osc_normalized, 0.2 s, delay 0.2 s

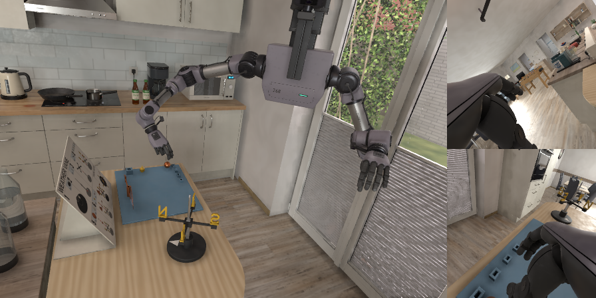R 247 -539 116, -27 20 -94, 57 82 1, 48, tips 14 15 124, 23 78 125, 5 78 125, -11 40 66, -27 38 59. L 499 313 332, 53 -9 -84, -82 16 -54, 96, tips 15 12 123, 26 -105 124, 5 -106 125, -16 -106 122, -40 -102 103. Base. Camera 1372 87 765, -87 -25 -42, -33 94 11

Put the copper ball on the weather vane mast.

[-0.032, -0.013, -0.117, -0.004, 0.005, 0.015, 0.01, 0.000, 0.000, 0.000, 0.000, 0.000, 0.000, 0.000, 0.000, 0.000, 0.000, 0.000, 0.000, 0.000, 0.000, 0.000, 0.000, 0.000, 0.000, 0.000, 0.000, 0.000, -1.00, 0.000, 0.000, 0.000, 0.000, 0.000, 0.000, 0.000, 0.000, 0.000, 0.000, 0.000, 0.000, 0.000, 0.000, 0.000, 0.000, 0.000, 0.000]
